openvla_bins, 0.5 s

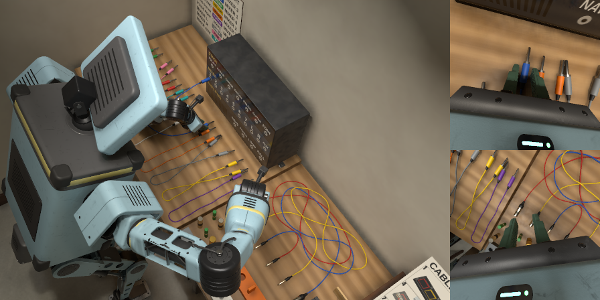R 83 163 1498, 3 19 98, 97 22 -7, 30. L -90 -103 1847, 44 21 88, 52 74 -43, 24. Base. Camera 1519, 5 -54 -84

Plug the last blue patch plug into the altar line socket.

128 128 128 128 128 128 69 128 125 124 128 128 128 1 128 128 128
